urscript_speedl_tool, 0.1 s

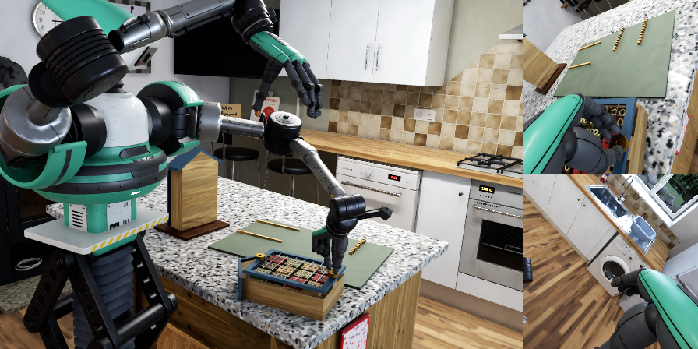R 48 82 898, 0 100 0, 89 0 -46, 96, tips 15 -12 123, 21 106 124, 4 106 125, -13 107 122, -28 104 102. L 205 498 1142, 3 100 3, 18 2 -98, 14, tips 15 -33 124, 24 -61 125, 7 -62 125, -10 -40 66, -22 -39 60. Base. Camera 608, 1 23 97, 100 -5 0

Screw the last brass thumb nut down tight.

speedl(in_tool([0.000, 0.000, 0.000, 0.00, 0.00, 0.00]), a=5) # right
rq_move(0) # right
set_thumb([0.000, 0.000, 0.000]) # right
set_index([0.000, 0.000, 0.000]) # right
set_middle([0.000, 0.000, 0.000]) # right
set_ring([0.000, 0.000, 0.000]) # right
set_little([0.000, 0.000, 0.000]) # right
speedl(in_tool([0.002, 0.000, 0.023, -0.01, -0.02, 1.14]), a=5) # left
rq_move(218) # left
set_thumb([0.000, 0.000, 0.000]) # left
set_index([0.000, 0.000, 0.000]) # left
set_middle([0.000, 0.000, 0.000]) # left
set_ring([0.000, 0.000, 0.000]) # left
set_little([0.000, 0.000, 0.000]) # left
set_base([0.000, 0.000, 0.00])
